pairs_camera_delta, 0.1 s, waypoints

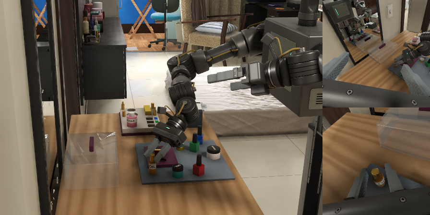R -30 162 1497, -58 73 -35, -71 -25 66, 36. L 160 -63 1150, -81 12 58, 59 11 80, 110. Base. Camera 1577, 1 -94 -34

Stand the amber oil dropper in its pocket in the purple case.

R: position x=+0 y=+0 z=+0 rotation rx=-0.1 ry=+0.4 rz=+0.1 grip=-24 | L: position x=+1 y=-1 z=+0 | base forward=+0 left=+0 turn_left=+0.0
